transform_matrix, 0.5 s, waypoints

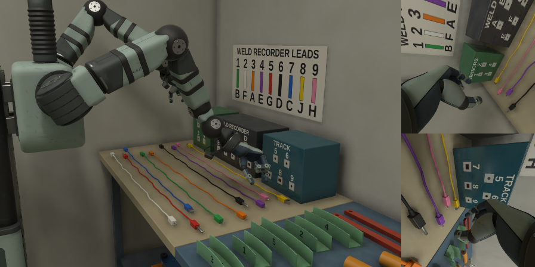R 575 -285 77, 0 -64 -77, 100 1 0, 23, tips 13 14 104, 13 64 105, 5 36 62, -9 34 55. L 556 270 234, 0 46 -89, -100 0 0, 23, tips 13 -14 104, 13 -64 105, 5 -36 62, -9 -34 55. Base. Camera -28 -1122 466, 43 87 -24, 90 -44 0
right matrix: -0.009 1.000 0.002 0.575 0.772 0.008 -0.635 -0.285 -0.635 -0.005 -0.772 0.077; gripper: 0.023; thumb: 0.013 0.014 0.104; index: 0.013 0.064 0.105; middle: 0.005 0.036 0.062; ring: -0.009 0.034 0.055
left matrix: 0.001 -1.000 -0.002 0.556 -0.886 -0.002 0.463 0.270 -0.463 0.002 -0.886 0.234; gripper: 0.023; thumb: 0.013 -0.014 0.104; index: 0.013 -0.064 0.105; middle: 0.005 -0.036 0.062; ring: -0.009 -0.034 0.055
base: 0.000 0.000 0.000

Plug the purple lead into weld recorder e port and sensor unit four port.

right matrix: -0.010 1.000 0.002 0.576 0.773 0.009 -0.635 -0.285 -0.635 -0.005 -0.773 0.044; gripper: 0.024; thumb: 0.013 0.014 0.105; middle: 0.005 0.037 0.062; ring: -0.009 0.034 0.056
left matrix: 0.004 -1.000 0.006 0.572 -0.761 0.000 0.649 0.359 -0.649 -0.007 -0.761 0.050; gripper: 0.024; thumb: 0.013 -0.014 0.105; ring: -0.009 -0.034 0.056
